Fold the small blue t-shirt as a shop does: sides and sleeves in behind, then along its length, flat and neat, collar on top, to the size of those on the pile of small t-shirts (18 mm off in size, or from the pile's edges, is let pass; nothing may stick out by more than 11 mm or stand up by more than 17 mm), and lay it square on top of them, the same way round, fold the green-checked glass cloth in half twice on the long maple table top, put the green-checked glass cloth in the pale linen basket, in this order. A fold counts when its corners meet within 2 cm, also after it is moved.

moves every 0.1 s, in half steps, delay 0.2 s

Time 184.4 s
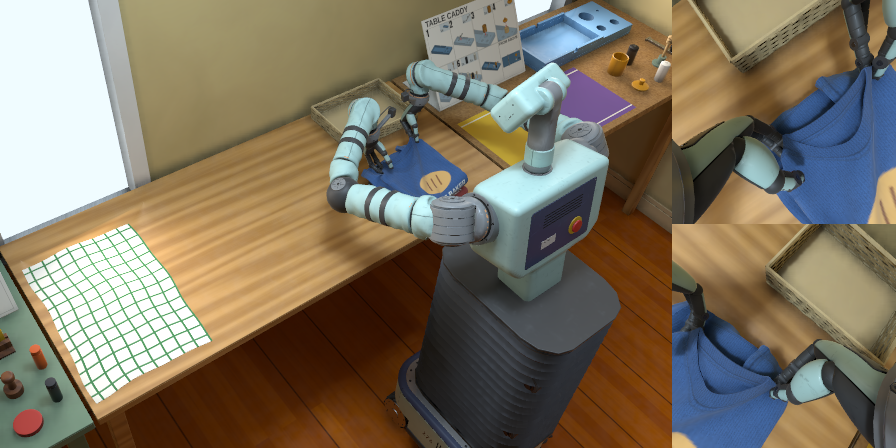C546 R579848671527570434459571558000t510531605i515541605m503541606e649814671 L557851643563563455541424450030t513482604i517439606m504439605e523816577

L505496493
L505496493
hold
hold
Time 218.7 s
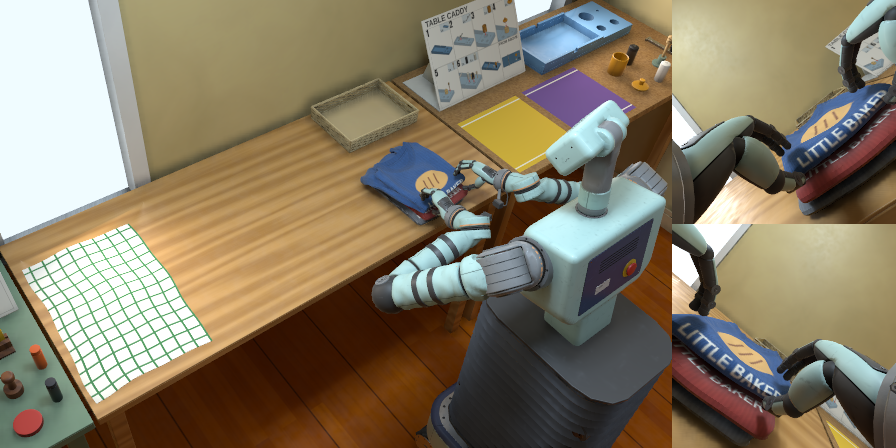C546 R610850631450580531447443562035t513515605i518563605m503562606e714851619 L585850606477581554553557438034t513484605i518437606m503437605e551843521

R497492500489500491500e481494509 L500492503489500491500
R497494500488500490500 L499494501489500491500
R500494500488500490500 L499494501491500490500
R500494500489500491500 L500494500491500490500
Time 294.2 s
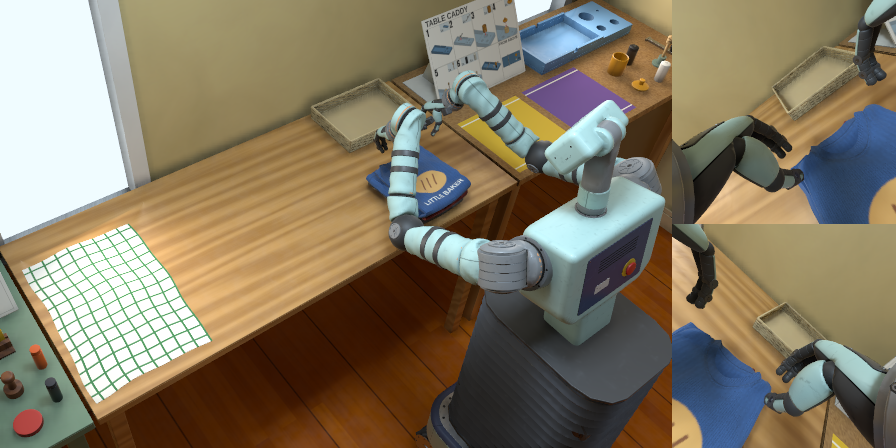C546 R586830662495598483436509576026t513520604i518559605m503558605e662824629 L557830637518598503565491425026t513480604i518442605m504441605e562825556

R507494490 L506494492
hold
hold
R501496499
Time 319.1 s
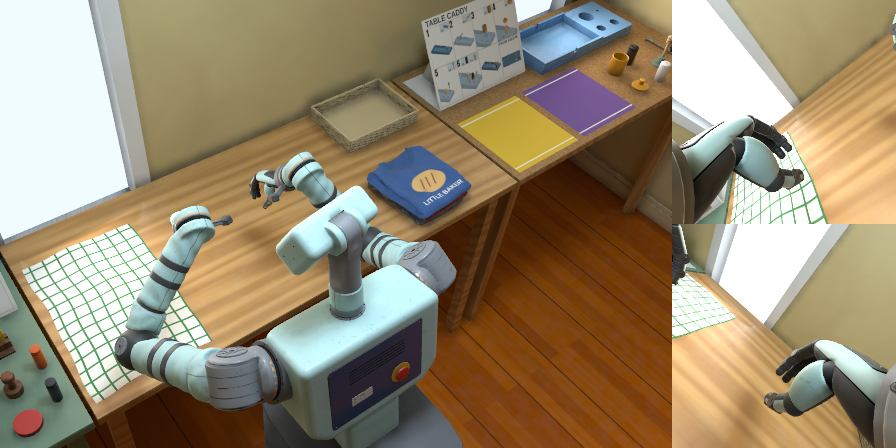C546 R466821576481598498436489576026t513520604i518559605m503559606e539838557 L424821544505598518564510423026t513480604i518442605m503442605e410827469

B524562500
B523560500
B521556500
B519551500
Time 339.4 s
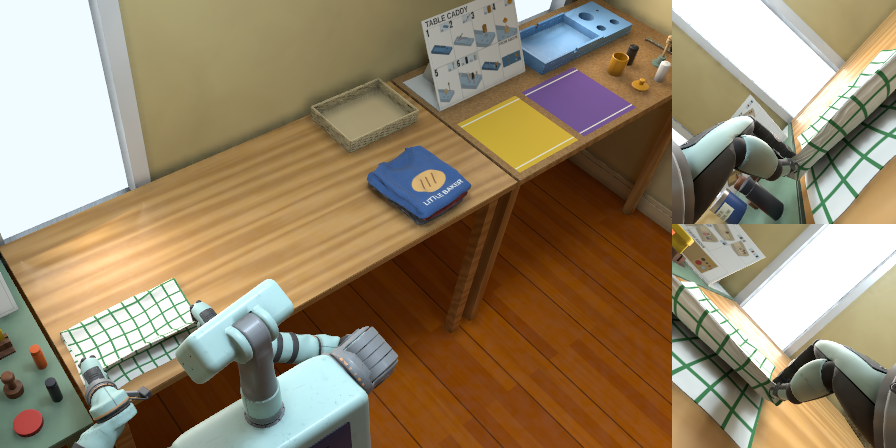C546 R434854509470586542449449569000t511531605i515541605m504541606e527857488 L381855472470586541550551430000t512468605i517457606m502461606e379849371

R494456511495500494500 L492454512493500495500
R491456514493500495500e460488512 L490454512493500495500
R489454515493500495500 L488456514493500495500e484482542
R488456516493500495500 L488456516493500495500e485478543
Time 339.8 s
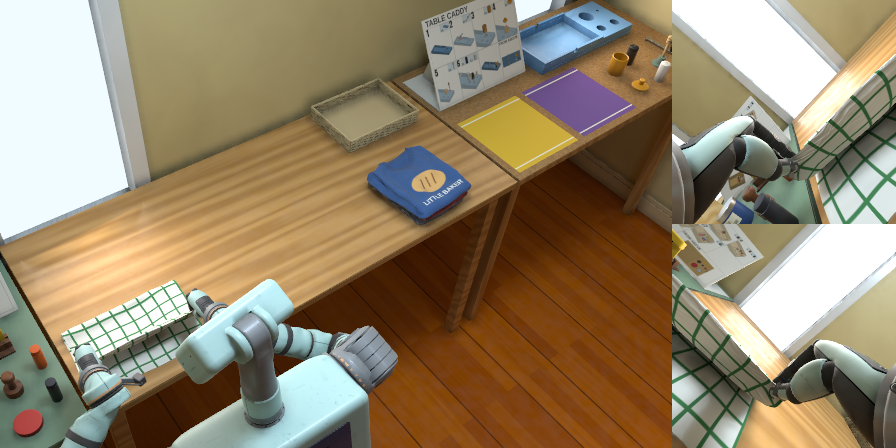C546 R432846511473589538448454572000t511531605i515542605m504541606e520856488 L379846474473589538552546428000t512468605i517457606m502461606e377848377

R488458519493500495500 L488458519493500495500e487478545
R488460519493500495500 L486460521493500495500
R486462521495500494500 L485462519493500495500
R483464523495500494500 L484462521493500495500
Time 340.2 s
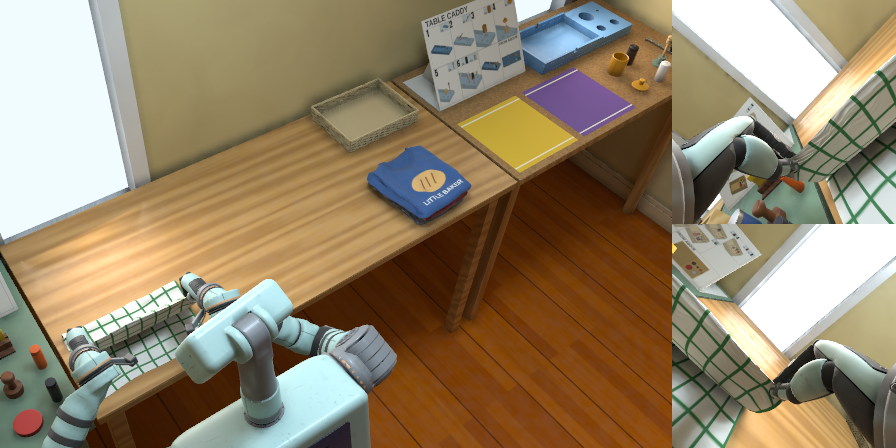C546 R429837515476592532446460574000t511531605i515542605m504541606e511852490 L376837478476592532554540426000t512468605i517457606m502461606e374844387

R483466523493500495500 L482464525493500495500
R483466526493500495500 L482466528493500495500
R480468529493500495500 L480468529493498495500
R479470530493502495500 L479470527495498494500
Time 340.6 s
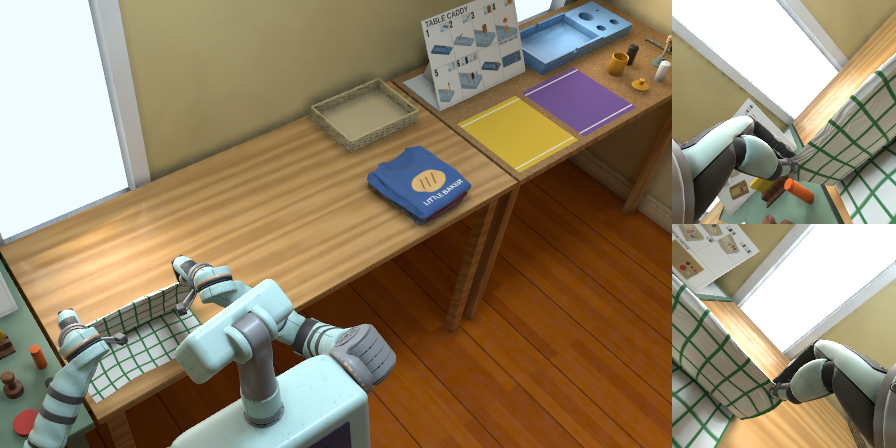C546 R426830520480594527444466576000t511531605i515542605m504541606e501848492 L372830483480594527555534423000t512468605i517457606m502461606e372839396

R479472530495500494500 L478472529495500494500
R479476530495500494500e479460522 L477476532493500495500
R479480530494500497500 L477478532494500497500
R479482533496500498500 L477482532496500498500
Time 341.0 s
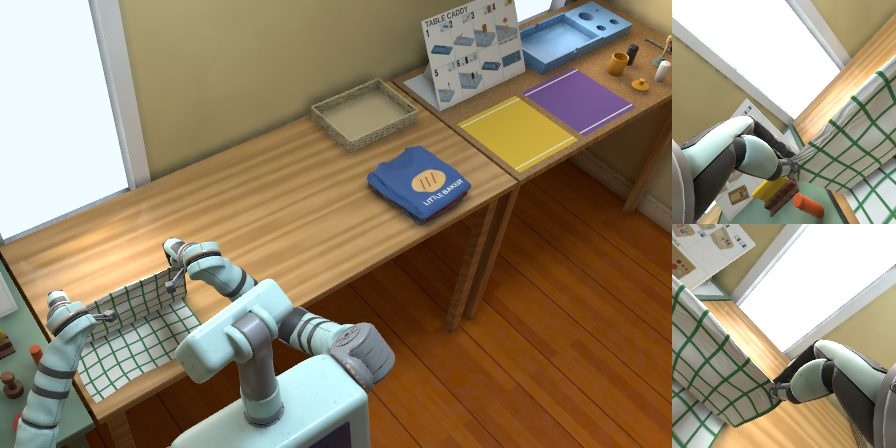C546 R421824527484596522443473578000t511531605i515542605m504541606e493840495 L368824490484596522557527422000t512468605i517457606m502461606e371832405

R476484536496500498500 L476484533497500497500
R474486537497500497500 L474484534497500497500
R474486537497500497500 L473486536496500498500
R477488534497500497500 L474490534496500498500
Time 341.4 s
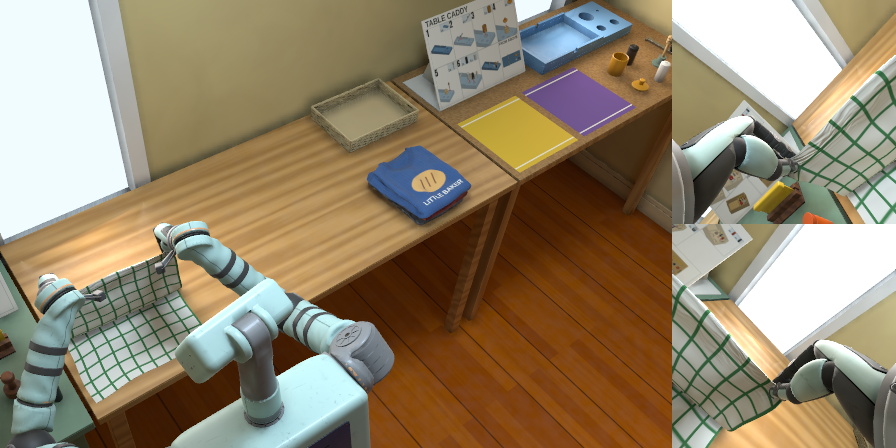C546 R415821535487598517442479579000t511531605i514542605m504541606e489832499 L362821498487598518558522421000t512468605i517457606m502461606e371826411

R480494532497500497500 L479494530497500497500
R483508529 L482506525
R488522522 L485520519
R497532508503500503500 L495532507
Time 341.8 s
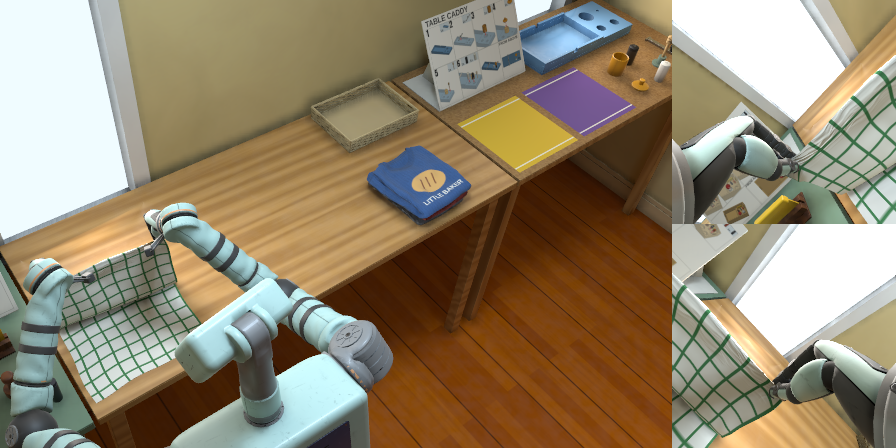C546 R409819542490599514442483579000t511531605i514542605m504541606e486823502 L356819505490598514558517420000t512468605i517457606m502461606e372820418

R506536495 L506536495503500503500
R515536484504500504500 L513534482504500504500
R521530475506500503500 L519528474506500503500
R524520470506500503500 L524520470506500503500
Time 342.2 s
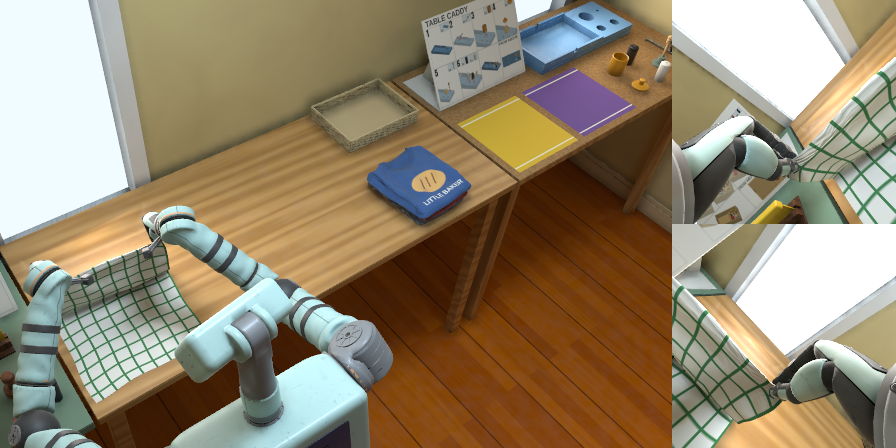C546 R408826545489598515442482579000t511531605i514542605m504541606e487826502 L355826508489598515558518421000t512468605i517457606m502461606e372822417

R527512467504500504500e527532494 L526512466506500503500
R528510463504500504500 L527508462504500504500
R530508462506500503500 L530506462504500504500
R530510462506500503500 L528508463506500503500
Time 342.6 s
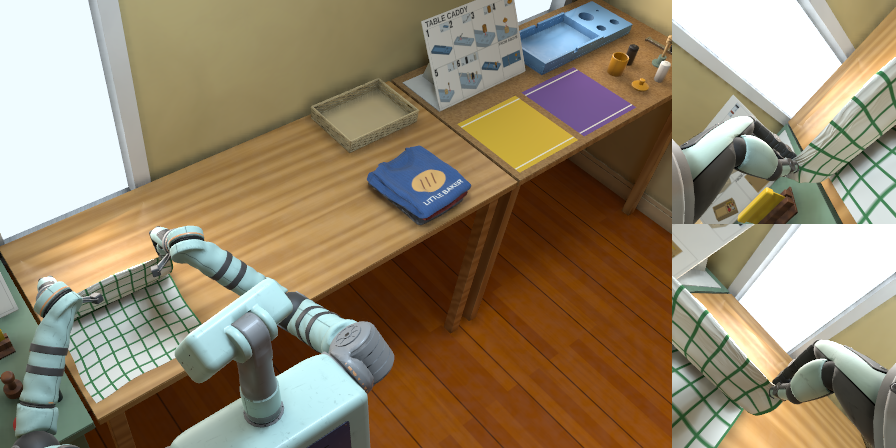C546 R412831539486597519443477579000t511531605i515542605m504541606e493834500 L359832502486597519557523421000t512468605i517457606m502461606e372830410

R528512463506500503500 L527512464504500504500
R526516466507500505500 L527516464505500506500
R525520469508500506500 L526520466508500506500
R525522469510500507500 L525522469510500507500
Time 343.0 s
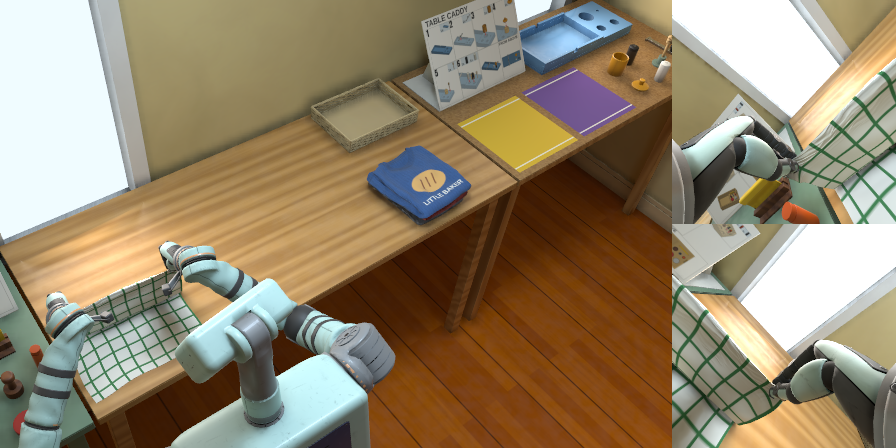C546 R418834531483596523443471577000t511531605i515542605m504541606e499842496 L365834494483596523556529423000t512468605i517457606m502461606e373836402

R524524470510500507500 L524524470510500507500
R522528471508500506500e541522492 L522526471508500506500e505520455
R521530473508500506500 L521528473508500506500
R522530474508500506500 L521530473508500506500
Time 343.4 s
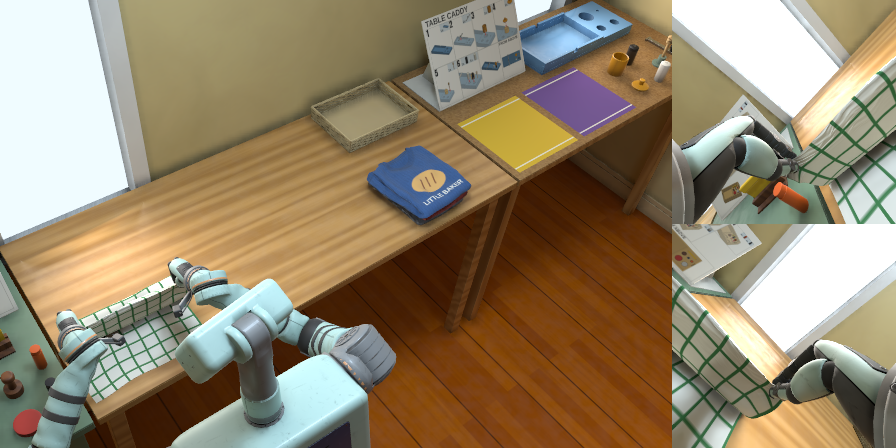C546 R423840524478593530445463575000t511531605i515542605m504541606e507850492 L370840487478593530555537425000t512468605i517457606m502461606e375843393

R521530475508500506500 L519532474508500506500
R518530475508500506500 L519532477508500506500
R518532478508500506500 L518532478508500506500
R518532481505500506500 L516532479507502507500
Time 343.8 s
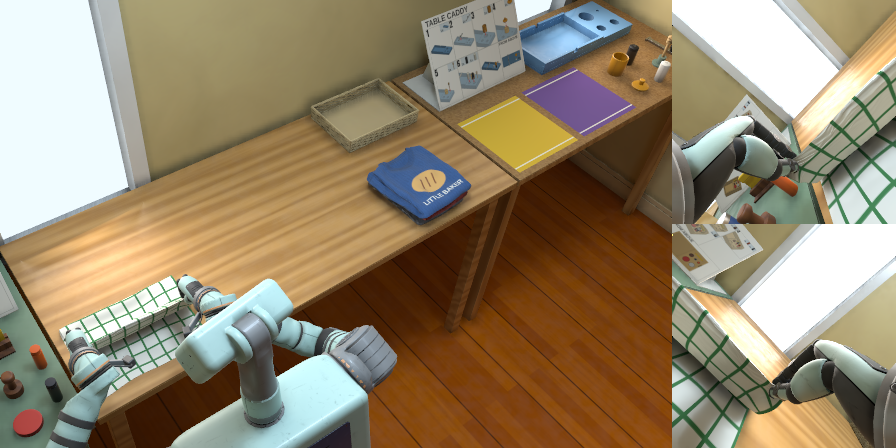C546 R427847518474589536447455572000t511531605i515542605m504541606e516854489 L374847481474590536553545428000t512468605i517457606m502461606e377848383

R516530482505500506500e533508494 L515530481505500506500
R513528485506500503500e527504497 L512528484506500503500
R510526488504500502500e520504495 L510524488504500502500
R507524490503500503500 L507522490503500503500
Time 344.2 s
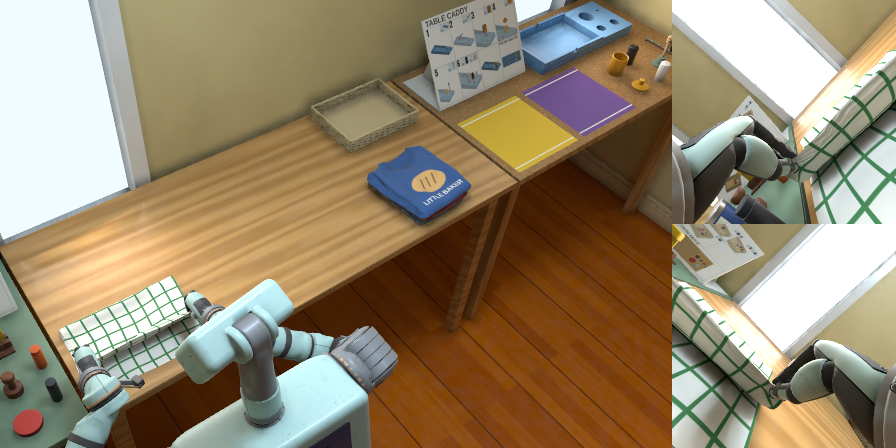C546 R430854514470586541450449570000t511531605i515541605m504541606e524857487 L377854477470586541551551430000t512468605i517457606m502461606e380851375

R507520490 L506520492
R506516492501500501500 L506518492501500501500
R506514495 L505514493
R504510496 L503510494501500501500
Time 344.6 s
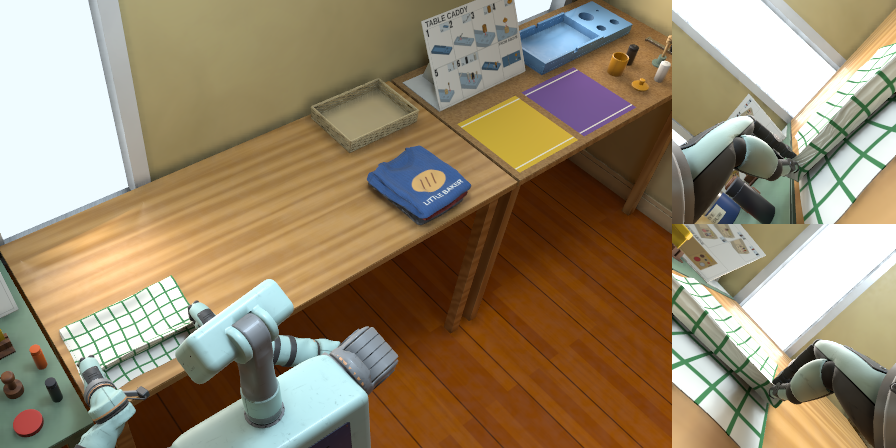C546 R432860512468585543450447569000t511531605i515541605m504541606e528859485 L379860475469585543550553431000t512468605i517457606m502461606e382853370

R504508496501500501500 L503508494
hold
L501498499
Le493494504
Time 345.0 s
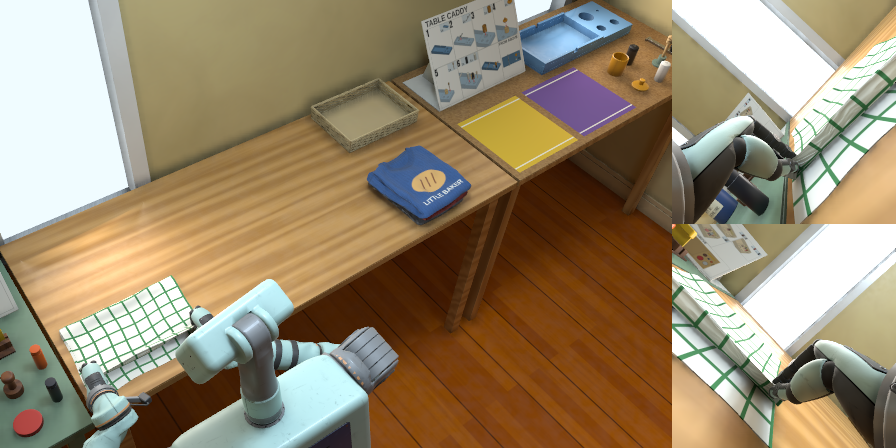C546 R432863511468584544451446568000t511531605i515541605m504541606e530859484 L379863474468584544549554432000t512468605i517457606m502461606e384854368

hold
hold
hold
hold
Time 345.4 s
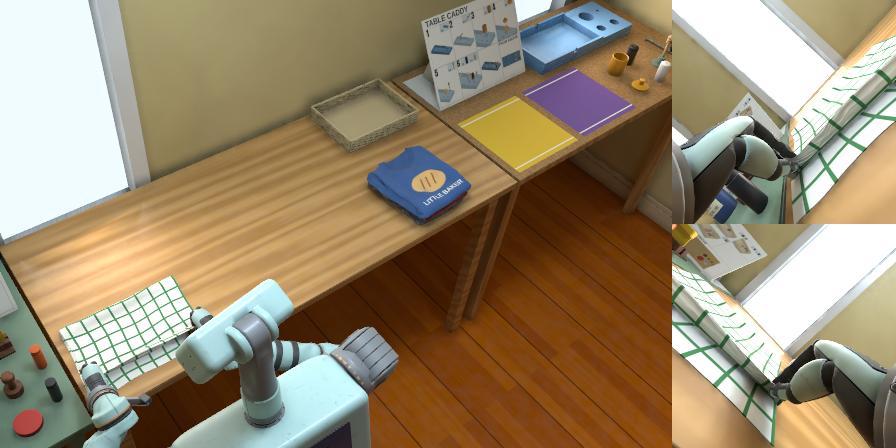C546 R432863511468584544451445568000t511531606i515541605m504541606e530859484 L379863474468584544549554432000t512468605i517457606m502461606e383853368

R501498501
hold
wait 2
R506500497495500494500t502516494i502491496m500496497 L503500494493500495500t502487495i500510496m502503498
R512502495488500490500t502504498i503502500m500507499 L505502490488500490500t501498499i501498500m501493500
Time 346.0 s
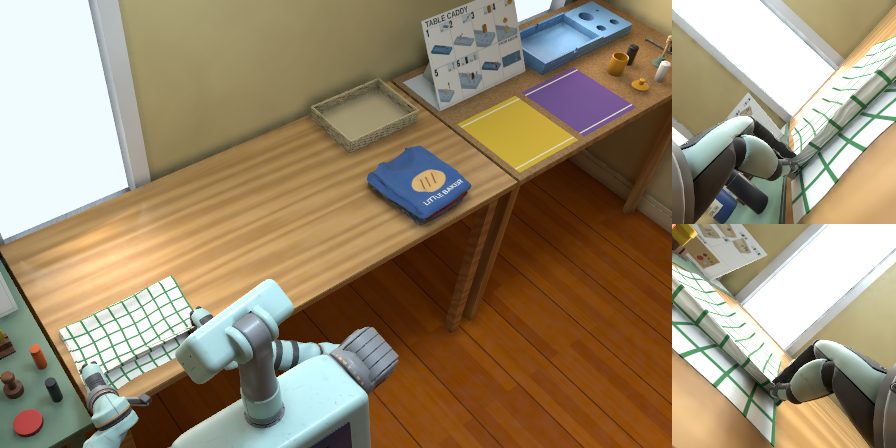C546 R432863511468584544451445568000t511531605i515541605m504541606e530859484 L379863474468584544549554432000t512468605i517457606m502461606e383853368

R510500493482500487500t501490499i502518502m500516501 L505500490484500488500t500512500i501486501m501482501
R506496495481500485500t500485499i501519501m500517500e476502498 L505496493479500486500t500517500i500485500m500481500
R503494494479500484500t500484499i501519499m500512499e472500499 L506494495478500482500t500517500i500483499m501486499
R503494494477500483500t500491500i500510499m500510499 L504494496478500482500t500509500m500490499
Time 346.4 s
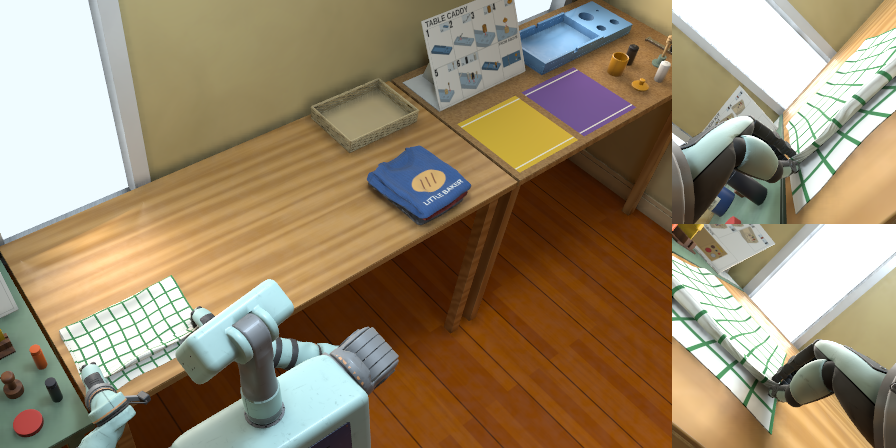C546 R434864510475590535447457573010t513528605i517550606m503551606e529860483 L380864472474590535553543427009t513472605i518450606m503450606e383853369

R505494493477500483500m500506500 L504494496478500485500
R505494493479500484500i500501500 L506492495478500485500i500498500
R504492496479500484500 L506490495478500485500
R504492496478500485500e458500490 L504492496479500484500
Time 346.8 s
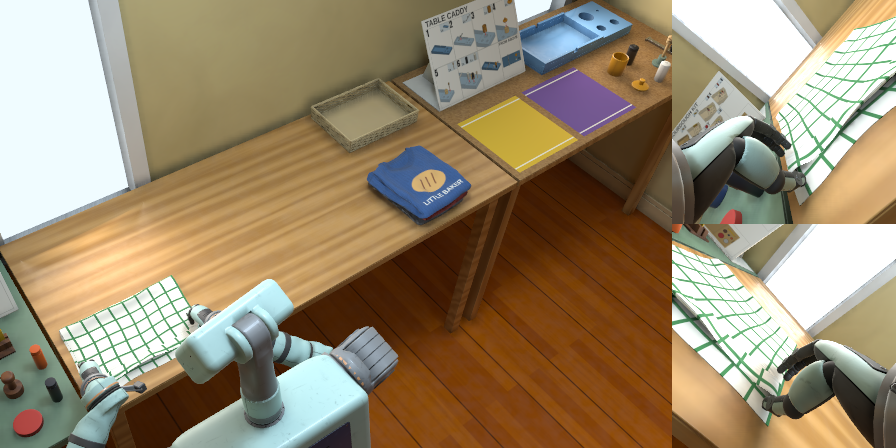C546 R435864508486597519443477579035t513515605i517563606m503562605e522861481 L381864470486597519557523421035t513485605i518437605m503438605e382853375

R504492496478500485500e462494500 L504492496479500484500
R503492497479500484500e463486510 L503490497478500485500
R501492499481500485500e467482514 L501490499478500485500
R501492499482500487500e472484517 L501492499482500487500
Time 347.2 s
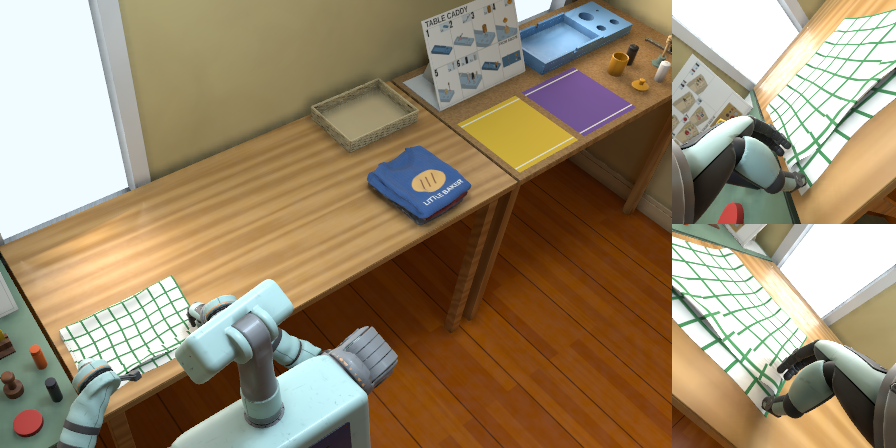C546 R436863507498600502441498581035t513515605i518563605m503563605e513861479 L382863469498600503558503419036t513485605i518437605m503437605e382853382

R501492499e483488511 L503494500490500493500
Re493496504
R501496499 L501496499
R501498499500500500500
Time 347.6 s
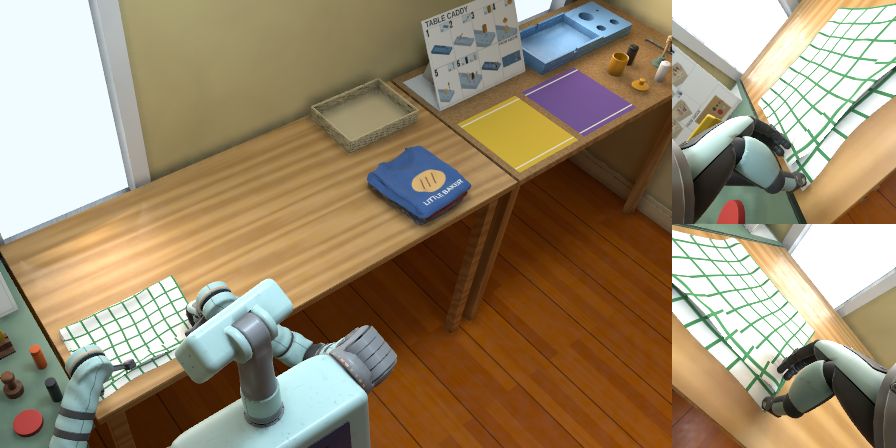C546 R436862507506599492441510580035t513515605i518563605m503563605e508858481 L382862469506599492558490419036t513485605i518437605m503437605e382851389

hold
R500496500499502499500e498494510 L500496500499500499500
R499494501e498488515 L501496501496500498500
R497494503497500497500e496488517 L501494504496500498500
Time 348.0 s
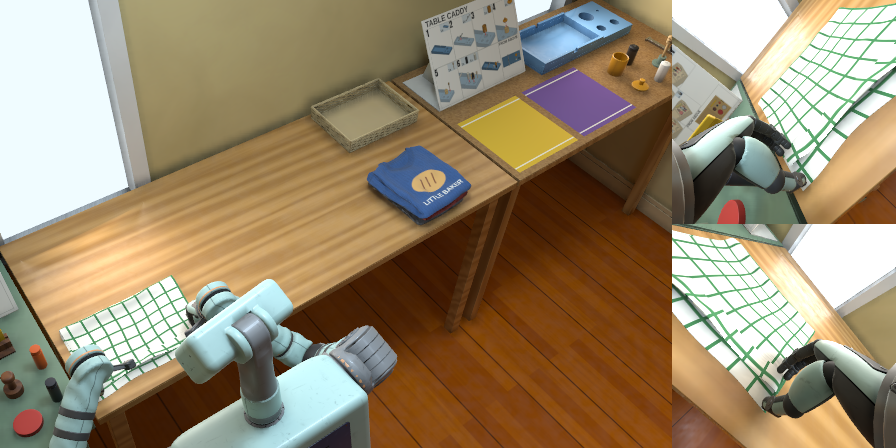C546 R436862507506599491441511580035t513515605i518563605m503563605e508858481 L382862469506599492558490419036t513485605i518437605m503437605e381851389

R496494504494500497500e492486518 L501492507496498496500
R494494505493500495500e488484519 L500494508495500494500
R494492505492500494500e487482518 L498494510493500495500
R493492504492500494500e487482518 L498494510493500495500
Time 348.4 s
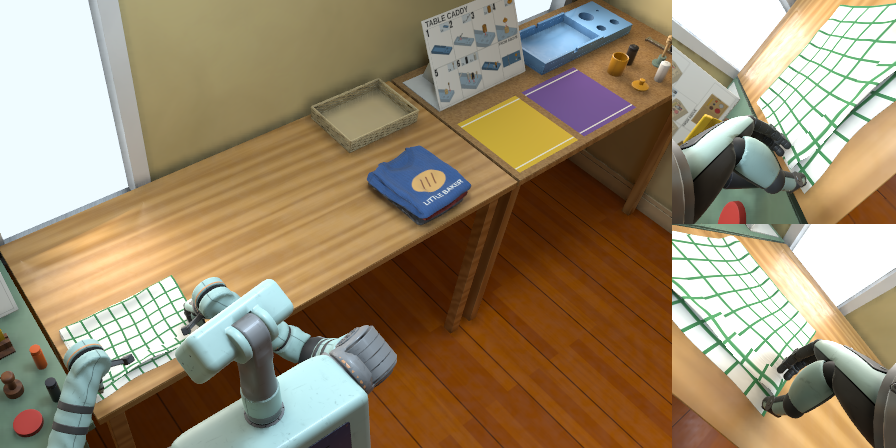C546 R435861508508599488442515580035t513515605i518563605m503563605e507855484 L382861470509599488558485420036t513485605i518437605m503437605e381850391

R491494505493500495500e488482519 L500494508492500494500
R493496507493500495500 L498494507492500494500
R493498507493500495500 L497498508493500495500
R494502505494500497500 L495502510
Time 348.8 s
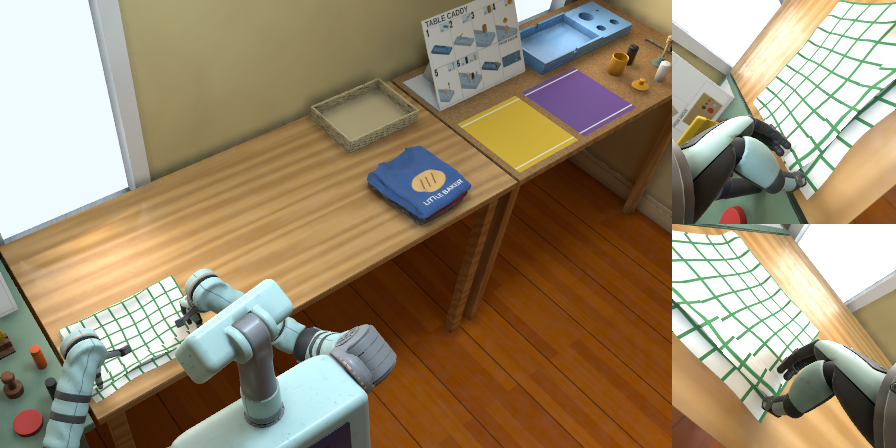C546 R433861509513598482443522579035t513515605i518563605m503563605e504852488 L382861472513597482557478421036t513485605i518437605m503437605e380847396

R495506507 L497508508499500499500
R497510503 L501512504
R502514496 L504512499
R507508490500500500500 L507506490
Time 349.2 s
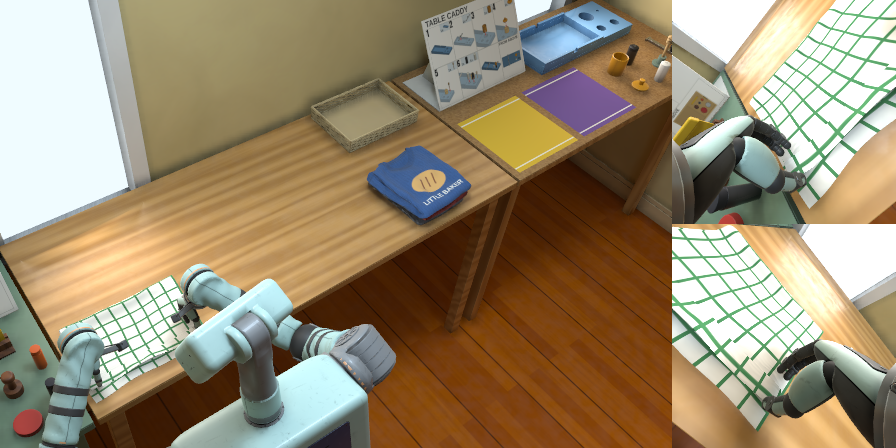C546 R431862511515597479443526578035t513515605i518563605m503563605e502850489 L381862474515597479557474422036t513485605i518437605m503437605e380846398

R510500488 L509500486
R513498485 L512498484
R515498484 L513496482
R515496484 L513496482
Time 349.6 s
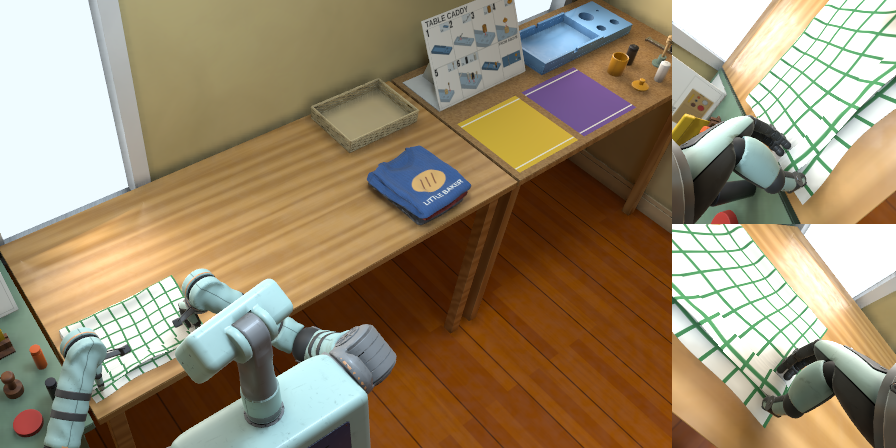C546 R433864509515597479443526578035t513515605i518563605m503563605e503852488 L382864472515597479557474422036t513485605i518437605m503437605e381848397

R515496484 L513496482
R515496484e508504500 L512496484
R513496482e512500508 L512498484
R515496484e512498508 L513496482
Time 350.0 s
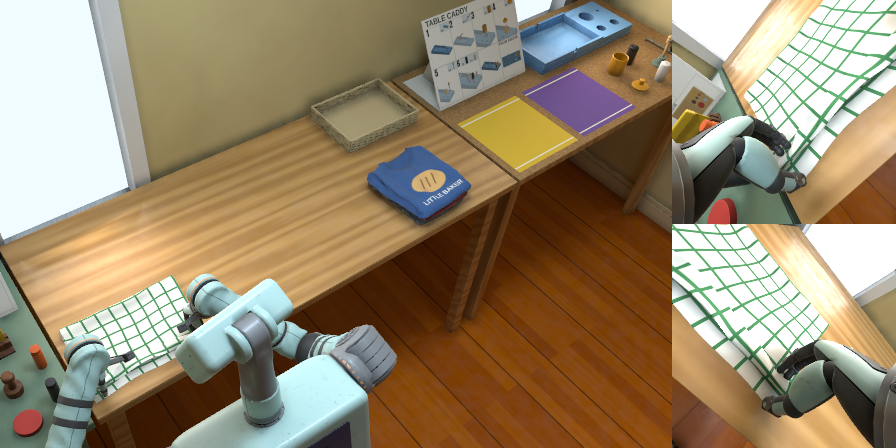C546 R435864505515597479443526578035t513515605i518563605m503563605e505854486 L384864469515597479557475422036t513485605i518437605m503437605e381849394

R513496485e512498508 L512494484
R512496486e508500503 L511496485
R510496488e506502500 L510496488
R507496490e505498506 L507496490
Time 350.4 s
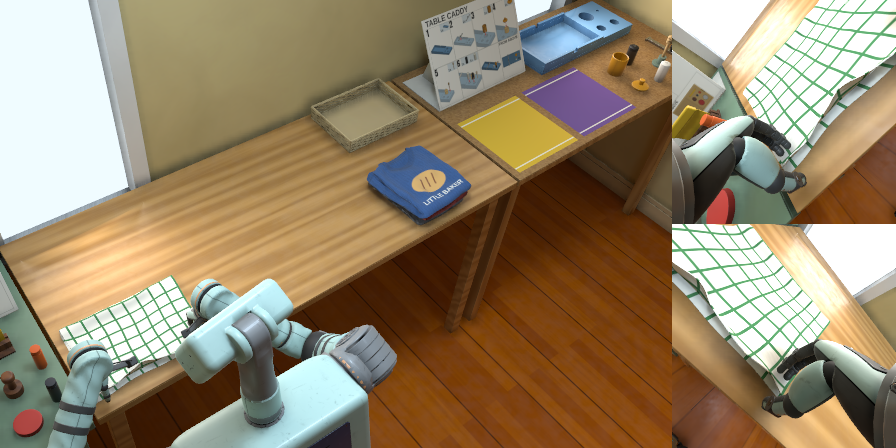C546 R438864502515597479443526578035t513515605i518563605m503563605e508854487 L387864465515597479557475422036t513485605i518437605m503437605e381849391

R506496495e505494512 L505496493
R504496496 L504496496
hold
hold
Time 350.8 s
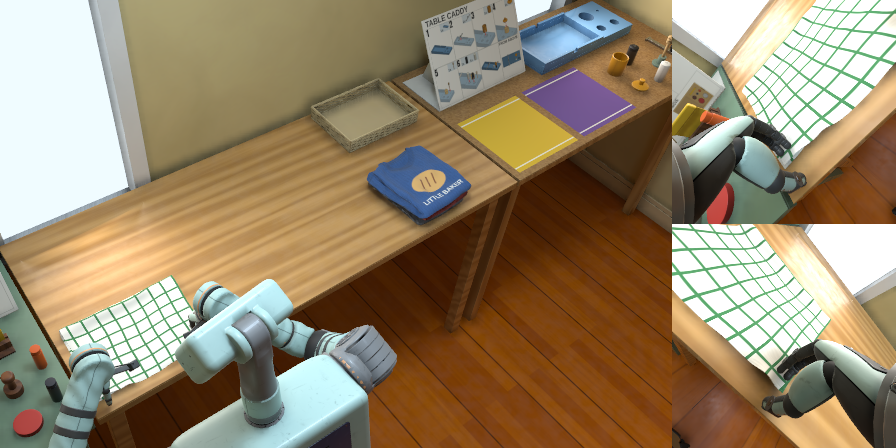C546 R439864500515597479443526578035t513515605i518563605m503563605e510854488 L388864463515597479557474422036t513485605i518437605m503437605e381850390

hold
R504496496e504496507 L504498496
R507498490e509494513 L507498490
R513498485e514494515 L512498486
R515496481e515494513 L515496481
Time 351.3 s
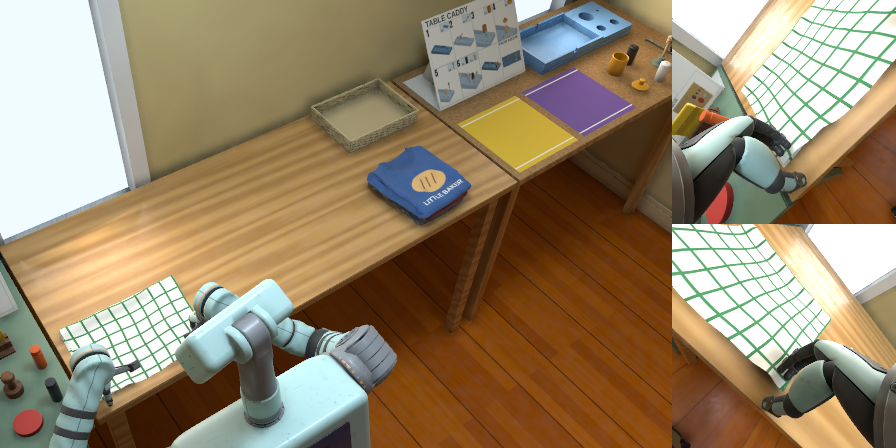C546 R440864500515597479443526578035t513515605i518563605m503563605e510854489 L388864463515597479557474422036t513485605i518437605m503437605e381850389

R513490482e512490516 L513490482
R512482486e508482523 L512482486e479480498
R509470492e504466540 L510470493e460458504
R505460493500500500500e502450552 L509460498e453446511
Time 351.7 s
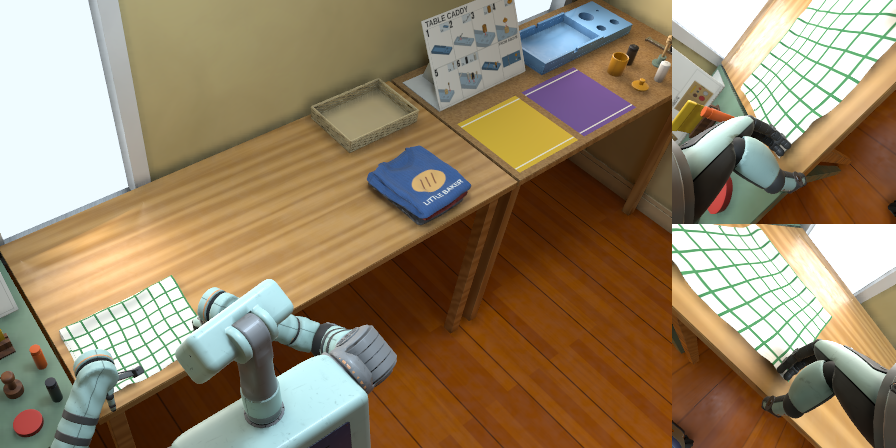C546 R442863496515597479443526578035t513515605i518563605m503563605e513852492 L391863459515597479557475422036t513485605i518437605m503437605e380850387

R501458499504498504500e501450548 L506460503503500503500e461450511
R501462504508498506500e503458538 L504462507508500506500e475468512
R500464508508498506500e503462533 L502462511511500506500
R495464513510498507500e502462528 L501464516510500507500
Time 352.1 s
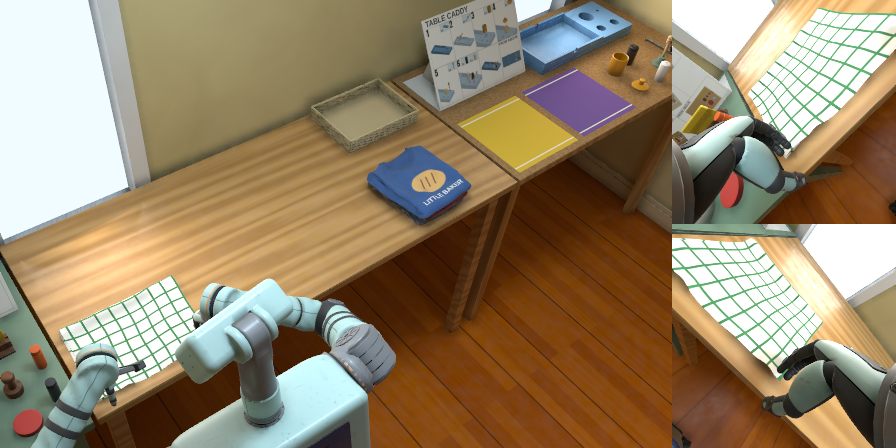C546 R443856496513597482442522579035t513515605i518563605m503563605e514843502 L392856460513597481557477421036t513485605i518437605m503437605e371840388

R494464517510498507500e503466524 L498466518510500507500
R495466518510498507500e499478514 L498468518510500507500
R492468518510498507500 L499468520510500507500
R492468518510496507500 L501468518508500506500
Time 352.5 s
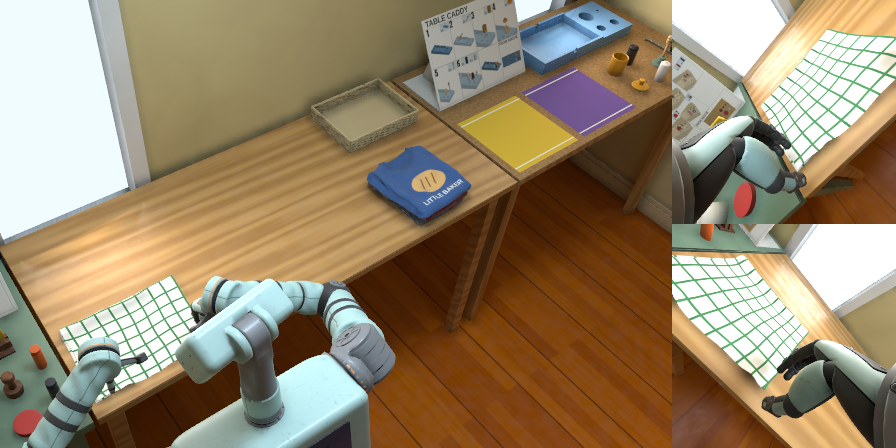C546 R441849499509599489440514579035t513515605i518563605m503563605e515834509 L391849464508599489558486420036t513485605i518437605m503437605e369836391

R492470518507496507500 L501468518507498505500
R492470518504494504500 L502470517507496505500
R492470518503492503500 L501472516504494504500e489472521
R491472519504492504500 L501472516503494503500e484460521
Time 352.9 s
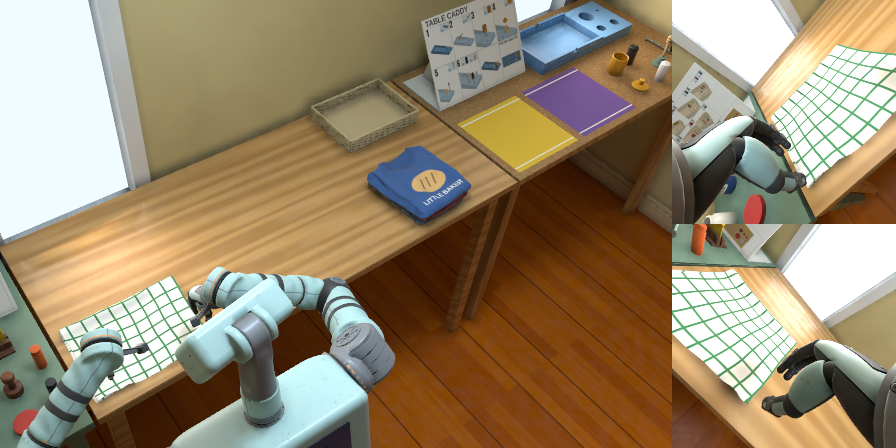C546 R439843504504600495437506578035t513515605i518563605m503563605e515832510 L391842468504600495560494420036t513485605i518437605m503437605e368833396

R491472519504492504500 L502472517504494502500e489466521
R491474519503492503500 L502472517506494503500
R489474521506492503500 L502472517504494504500
R488474522504494504500 L502474517503494503500e495470521
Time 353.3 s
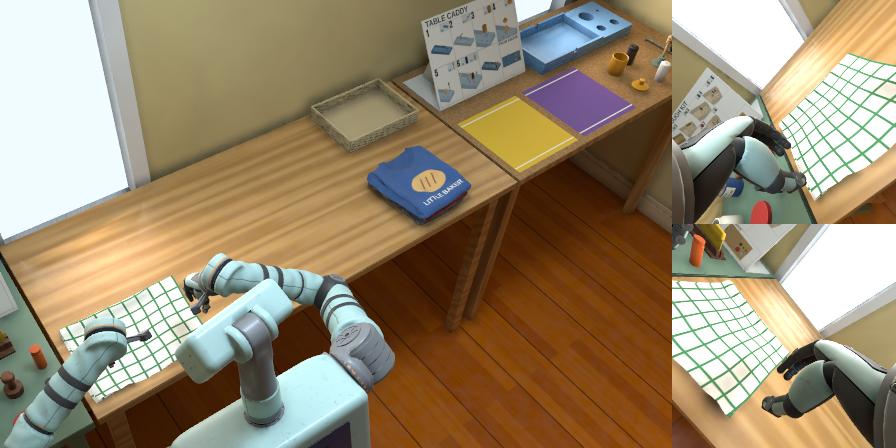C546 R437837509501600498432503574035t513515605i518563605m503563605e514830511 L391837473502600498563497423036t513485605i518437605m503437605e365825400

R488476522503494503500 L502476517504494502500e494466520
R489476521503492503500 L504476516506494503500e495470518
R491480519504494504500 L504480513503494503500
R492484518503496503500 L502482511501496501500
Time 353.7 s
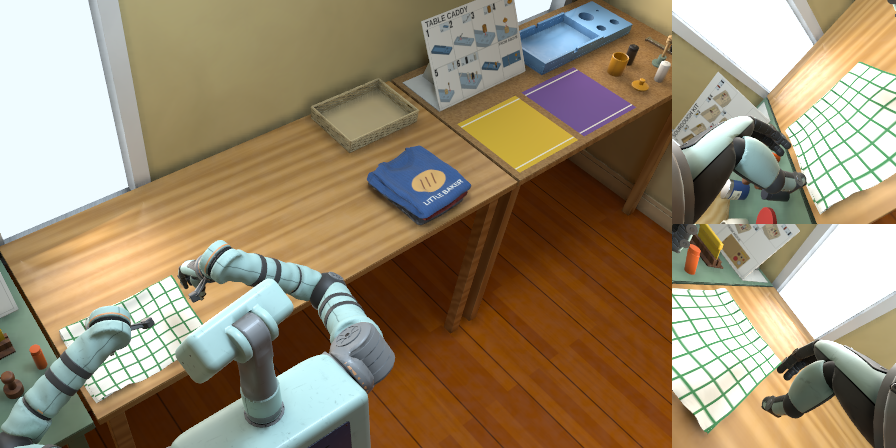C546 R434832514499600500429500570035t513515605i518563605m503563605e512829511 L391832477499600501567501426036t513485605i518437605m503437605e364818405

R494486511501496501500 L504486507501498501500
R497490506 L504490504501498501500
R500494503501498501500
hold
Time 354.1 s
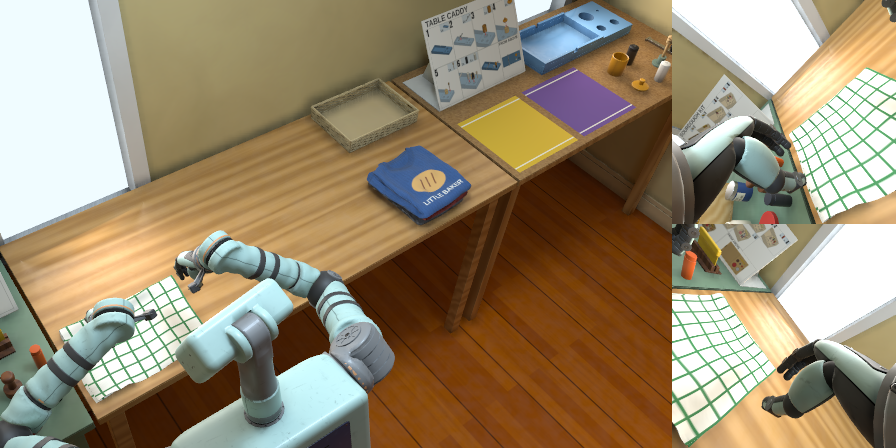C546 R432829518498600501426497567035t513515605i518563605m503563605e511828511 L391829479498600502569503428036t513485605i518437605m503437605e364814408

R501496499 L501496499
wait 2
B499497504
B499491512
B498484522
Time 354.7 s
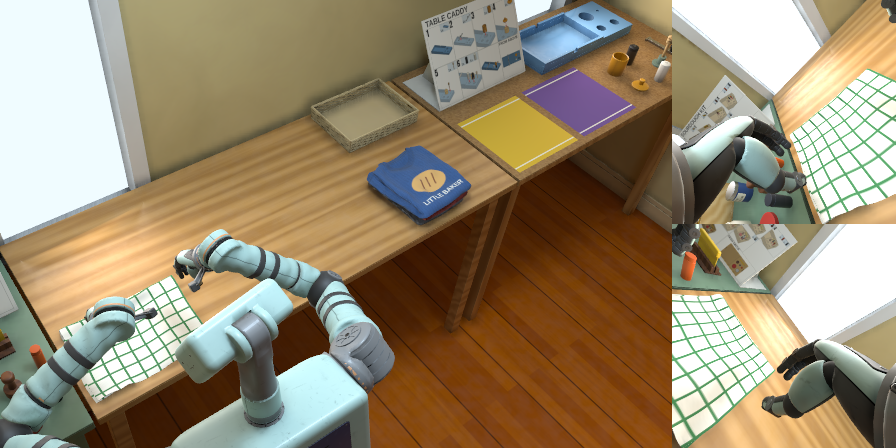C546 R432829518497600502426497567035t513515605i518563605m503563605e511828511 L391829480498600502569503428036t513485605i518437605m503437605e364813409

L507496502501500501500 B497477530
B496471538
B496466545
B496461552
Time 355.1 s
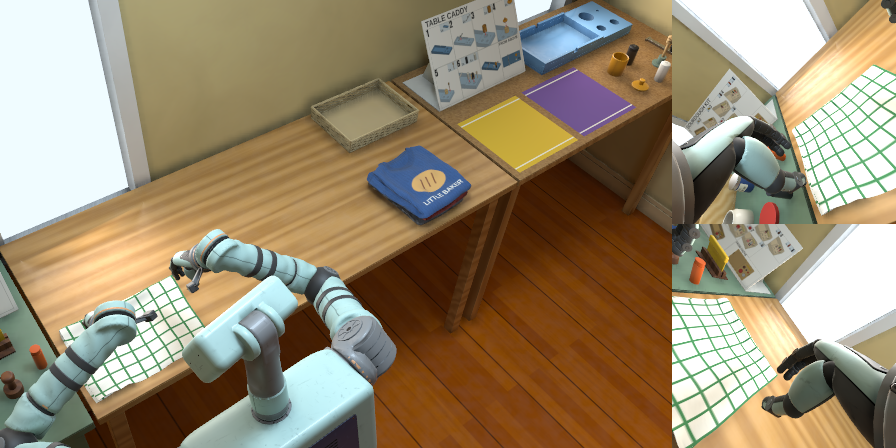C546 R429829517497600502422497562035t513515605i518563605m503563605e509828516 L392829476497600502574503432036t513485605i518437605m503437605e369814404

B496456559
B496452565
B495448569
B495445573
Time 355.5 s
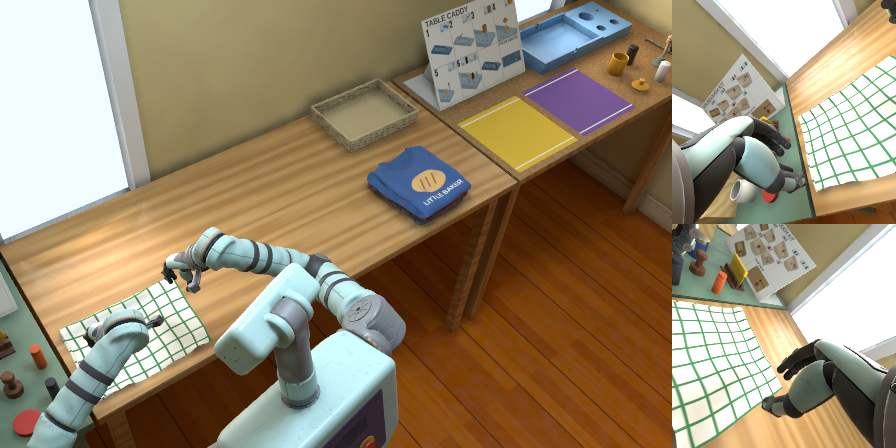C546 R425829515497600501413497549035t513515605i518563605m503563605e504828526 L395829469497600502583504445036t513485605i518437605m503437605e384814394

B495443576
B496441579
B496440580
R501498501 B495440580
